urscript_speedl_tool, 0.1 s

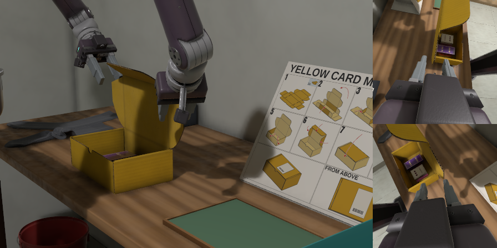R -27 290 1176, -15 69 70, 98 0 21, 43. L -207 274 1512, 42 65 -63, -83 0 -56, 42. Base. Camera 475, 0 26 97, 100 1 0

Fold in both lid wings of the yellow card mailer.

speedl(in_tool([0.075, 0.129, 0.005, 0.85, 0.17, -0.86]), a=5) # right
rq_move(139) # right
speedl(in_tool([0.004, 0.007, -0.002, 0.00, 0.00, 0.00]), a=5) # left
rq_move(141) # left
set_base([0.000, 0.000, 0.00])
